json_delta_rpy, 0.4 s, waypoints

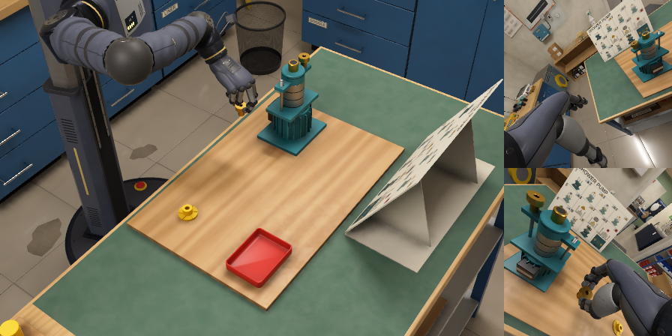R 457 -135 173, 0 0 -100, 95 -32 0, 19, tips 15 30 124, 23 63 125, 6 65 125, -11 43 56, -22 42 51. L 392 328 331, 0 0 -100, -99 17 0, 96, tips 15 12 123, 21 -106 124, 4 -106 125, -13 -107 122, -28 -104 102. Base. Camera 908 -1399 1261, -23 68 -70, 96 29 -3

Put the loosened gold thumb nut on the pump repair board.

{"right": {"position": {"x": -5.4, "y": -4.6, "z": -93.6}, "rotation": {"roll": 0.0, "pitch": 0.0, "yaw": -6.0}, "grip": 0.04, "thumb": {"thumb_x": 0.9, "thumb_y": 14.1, "thumb_z": -3.9}, "index": {"index_x": -1.0, "index_y": -6.0, "index_z": -2.0}, "middle": {"middle_x": 0.1, "middle_y": -8.0, "middle_z": -3.0}, "ring": {"ring_x": -0.2, "ring_y": 0.2, "ring_z": -0.2}, "little": {"little_x": 0.4, "little_y": 0.1, "little_z": 0.1}}, "left": {"position": {"x": -0.1, "y": 0.5, "z": 0.1}}, "base": {"forward": -0.1, "left": 0.0, "turn_left": 0.0}}
